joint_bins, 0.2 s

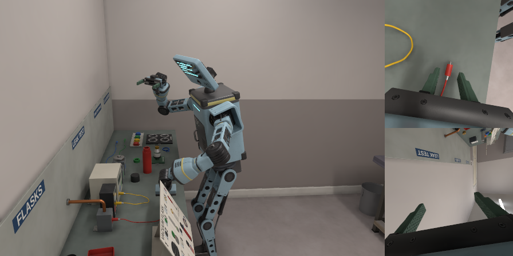R joints 72 42 -13 128 -100 65 10, 424 -146 1396, 58 81 -7, -81 57 -11, 110. L joints 77 70 -99 95 107 -55 -85, 374 363 836, -7 -42 -91, -99 15 1, 40. Torso joints 504. Base. Camera 596 1825 1776, -23 -92 -32, -97 23 2

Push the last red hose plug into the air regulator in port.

128 128 128 128 128 128 128 255 122 124 128 120 129 133 122 93 128 128 128 128
